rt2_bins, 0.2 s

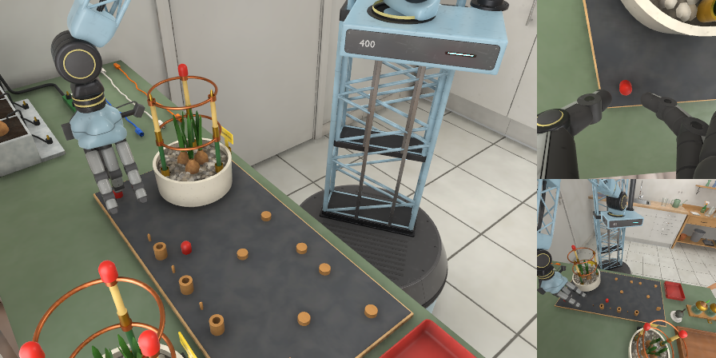R 573 -530 66, 2 4 -100, 65 76 4, 38, tips 0 -32 175, 30 122 159, 0 29 178, -30 124 157. Camera 1207 55 684, -74 -26 -62, -32 95 -1

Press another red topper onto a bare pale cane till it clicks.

0 128 128 125 127 128 129 192 128 128 128 128 128 128 128 127 128 128 128 128
